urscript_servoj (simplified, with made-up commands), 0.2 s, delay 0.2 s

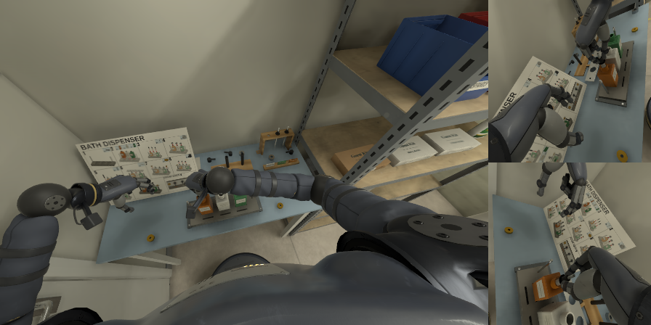R joints 38 16 -71 114 20 -75 35, 405 84 175, 4 2 -100, 71 70 4, 2, tips 16 35 124, 16 58 126, 6 45 63, -10 43 56, -22 41 51. L joints -4 44 5 125 63 -79 -21, 411 275 216, 0 0 -100, -71 71 0, 62, tips 15 -8 125, 24 -85 125, 6 -85 125, -10 -40 66, -21 -39 60. Torso joints 898. Base. Camera 120 -17 738, 56 -13 -82, -23 -97 0
right: servoj([0.6633, 0.2838, -1.2382, 1.9827, 0.3476, -1.3114, 0.6195])
right: rq_move(251)
right: set_thumb([0.016, 0.035, 0.124])
right: set_index([0.016, 0.058, 0.126])
right: set_middle([0.006, 0.045, 0.063])
right: set_ring([-0.010, 0.043, 0.056])
right: set_little([-0.022, 0.041, 0.051])
left: servoj([-0.0736, 0.7635, 0.0810, 2.1770, 1.0956, -1.3723, -0.3703])
left: rq_move(91)
left: set_thumb([0.015, -0.008, 0.125])
left: set_index([0.024, -0.085, 0.125])
left: set_middle([0.006, -0.085, 0.125])
left: set_ring([-0.010, -0.040, 0.066])
left: set_little([-0.021, -0.039, 0.060])
set_torso([0.898])
set_base([0.000, 0.000, 0.0000])

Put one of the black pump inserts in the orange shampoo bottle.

right: servoj([0.6416, 0.2879, -1.2499, 1.9566, 0.3252, -1.2734, 0.6163])
right: rq_move(255)
right: set_thumb([0.018, 0.049, 0.120])
right: set_index([0.019, 0.044, 0.121])
right: set_little([-0.021, 0.041, 0.051])
left: rq_move(92)
left: set_thumb([0.015, -0.009, 0.125])
left: set_index([0.024, -0.086, 0.125])
